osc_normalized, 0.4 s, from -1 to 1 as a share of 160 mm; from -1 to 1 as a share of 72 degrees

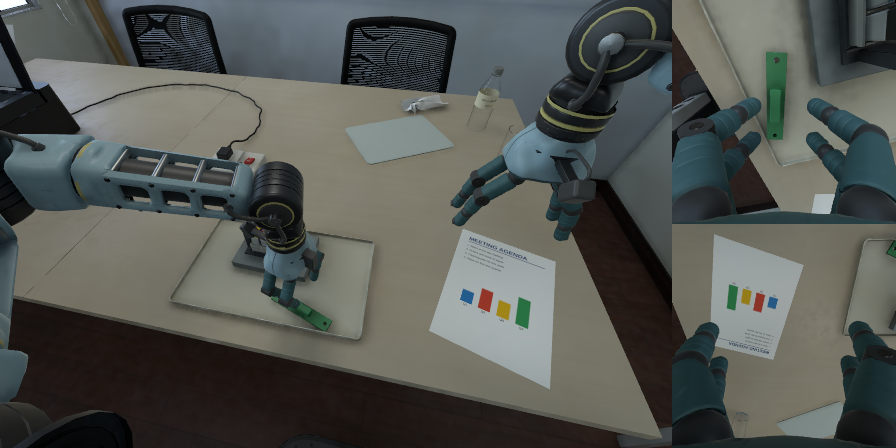R 451 -165 261, 0 0 -100, 0 100 0, 112, tips 19 -66 131, 19 66 131, -19 66 131, -19 -66 131. L 382 142 84, 1 0 -100, 95 -30 1, 40, tips 19 28 131, 19 -28 132, -19 -31 131, -19 30 131. Base. Camera 130 16 554, 65 13 -75, 20 -98 0

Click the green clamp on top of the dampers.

[0.000, 0.000, 0.000, 0.000, 0.000, 0.000, -1.00, 0.000, 0.000, 0.000, 0.000, 0.000, 0.000, 0.000, 0.000, 0.000, 0.000, 0.000, 0.000, -0.040, -0.013, -0.157, 0.002, 0.003, -0.013, 0.29, 0.000, 0.000, 0.000, 0.000, 0.000, 0.000, 0.000, 0.000, 0.000, 0.000, 0.000, 0.000, 0.000, 0.000, 0.000]
